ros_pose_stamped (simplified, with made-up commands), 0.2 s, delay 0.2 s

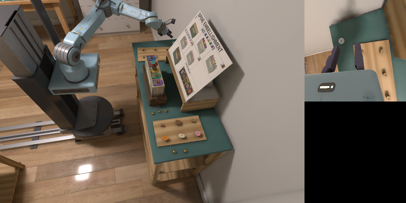R 719 211 923, 75 1 -66, 1 -100 1, 40. Base. Camera 459 -832 1670, 8 55 -83, 99 -9 4
pose: {position: {x: 0.7195, y: 0.2114, z: 0.9232}, orientation: {x: -0.912, y: -0.008, z: -0.410, w: 0.001}}
gripper: {position: 0.0399}
base: {forward: 0.0000, left: 0.0000, turn_left: 0.000}

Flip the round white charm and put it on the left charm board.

pose: {position: {x: 0.7401, y: 0.2608, z: 0.8576}, orientation: {x: -0.907, y: -0.007, z: -0.421, w: 0.000}}
base: {forward: 0.0001, left: 0.0000, turn_left: 0.000}
